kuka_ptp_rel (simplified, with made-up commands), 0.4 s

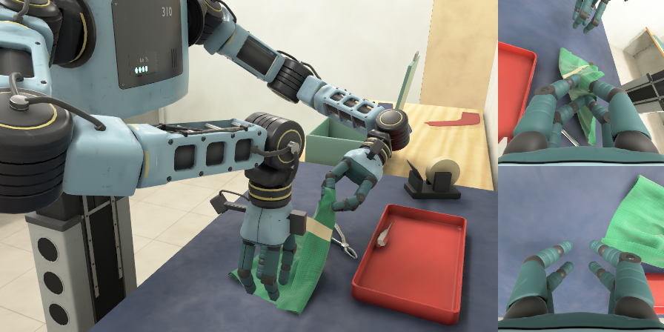R joints 64 47 -85 111 68 -84 -26, 412 -154 85, 0 0 -100, -2 100 0, 22, tips 19 -19 131, 19 19 131, -19 20 131, -19 -20 131. L joints 45 39 -58 74 118 -80 28, 445 91 112, -33 -80 -51, -88 7 47, 0, tips 17 5 131, 19 -7 133, -19 1 129, -19 9 134. Torso joints 810. Base. Camera 623 -688 485, -39 85 -35, 91 42 1

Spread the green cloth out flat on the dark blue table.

R: GRIP(21.9)
L: PTP_REL {A1 3.47, A2 -1.31, A3 1.03, A4 -0.48, A5 0.22, A6 -2.07, A7 3.53}
